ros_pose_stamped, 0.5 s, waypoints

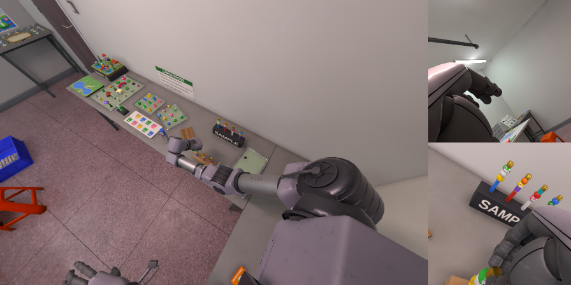R 536 -346 164, 1 0 -100, -25 -97 0, 8, tips 14 35 124, 21 58 125, 5 57 125, -12 42 56, -28 40 51. L 443 257 384, 75 26 -61, -59 -17 -79, 96, tips 15 12 123, 26 -105 124, 5 -106 125, -16 -106 122, -40 -102 103. Base. Camera 197 -56 983, 28 -42 -87, -83 -55 0
right_pose: {position: {x: 0.5362, y: -0.3462, z: 0.1642}, orientation: {x: -0.992, y: 0.126, z: -0.003, w: 0.001}}
right_gripper: {position: 0.0078}
right_thumb: {thumb_x: 0.0145, thumb_y: 0.0347, thumb_z: 0.1242}
right_index: {index_x: 0.0214, index_y: 0.0583, index_z: 0.1251}
right_middle: {middle_x: 0.0050, middle_y: 0.0567, middle_z: 0.1250}
right_ring: {ring_x: -0.0117, ring_y: 0.0423, ring_z: 0.0558}
right_little: {little_x: -0.0277, little_y: 0.0399, little_z: 0.0511}
left_pose: {position: {x: 0.4433, y: 0.2572, z: 0.3837}, orientation: {x: -0.721, y: 0.533, z: -0.249, w: 0.366}}
left_gripper: {position: 0.0960}
left_thumb: {thumb_x: 0.0150, thumb_y: 0.0120, thumb_z: 0.1231}
left_index: {index_x: 0.0259, index_y: -0.1054, index_z: 0.1244}
left_middle: {middle_x: 0.0050, middle_y: -0.1062, middle_z: 0.1253}
left_ring: {ring_x: -0.0161, ring_y: -0.1063, ring_z: 0.1217}
left_little: {little_x: -0.0397, little_y: -0.1020, little_z: 0.1032}
base: {forward: 0.0000, left: 0.0000, turn_left: 0.000}

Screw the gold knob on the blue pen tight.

right_pose: {position: {x: 0.5350, y: -0.3461, z: 0.1643}, orientation: {x: -0.983, y: 0.182, z: 0.003, w: 0.000}}
right_gripper: {position: 0.0110}
right_thumb: {thumb_x: 0.0145, thumb_y: 0.0335, thumb_z: 0.1242}
right_index: {index_x: 0.0214, index_y: 0.0595, index_z: 0.1252}
right_middle: {middle_x: 0.0050, middle_y: 0.0578, middle_z: 0.1251}
right_ring: {ring_x: -0.0116, ring_y: 0.0424, ring_z: 0.0558}
right_little: {little_x: -0.0275, little_y: 0.0400, little_z: 0.0510}
left_pose: {position: {x: 0.4431, y: 0.2574, z: 0.3838}, orientation: {x: -0.722, y: 0.533, z: -0.249, w: 0.365}}
base: {forward: 0.0001, left: 0.0000, turn_left: 0.000}
